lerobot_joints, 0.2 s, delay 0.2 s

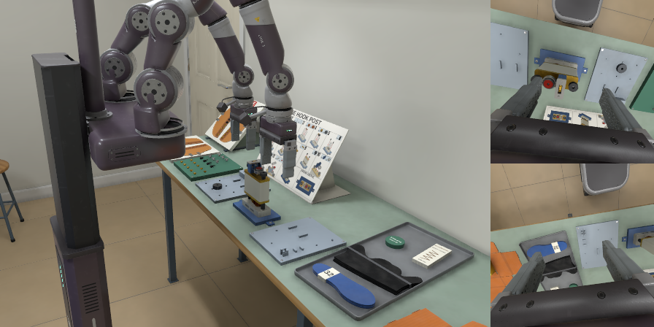R joints 33 14 21 123 0 22 -33, 312 -347 318, -1 0 -100, 0 100 0, 94. L joints -26 33 22 98 0 27 26, 417 17 259, -1 0 -100, 0 100 0, 94. Torso joints 913. Base. Camera -290 -1246 742, 46 81 -36, 87 -49 1
{"right_j1.pos": 32.7, "right_j2.pos": 13.6, "right_j3.pos": 21.2, "right_j4.pos": 123.1, "right_j5.pos": 0.4, "right_j6.pos": 22.1, "right_j7.pos": -33.0, "right_grip.pos": 100, "left_j1.pos": -25.9, "left_j2.pos": 33.1, "left_j3.pos": 22.0, "left_j4.pos": 98.2, "left_j5.pos": -0.2, "left_j6.pos": 26.7, "left_j7.pos": 26.1, "left_grip.pos": 100, "t1.pos": 913.3, "forward.pos": 0.0, "left.pos": 0.0, "turn_left.pos": 0.0}

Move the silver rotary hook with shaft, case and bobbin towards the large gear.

{"right_j1.pos": 32.4, "right_j2.pos": 13.8, "right_j3.pos": 21.1, "right_j4.pos": 122.9, "right_j5.pos": 0.1, "right_j6.pos": 22.2, "right_j7.pos": -32.5, "right_grip.pos": 100, "left_j1.pos": -25.7, "left_j2.pos": 33.3, "left_j3.pos": 21.9, "left_j4.pos": 98.0, "left_j5.pos": -0.1, "left_j6.pos": 26.8, "left_j7.pos": 25.8, "left_grip.pos": 100, "t1.pos": 913.3, "forward.pos": 8.2, "left.pos": -1.8, "turn_left.pos": -1.2}
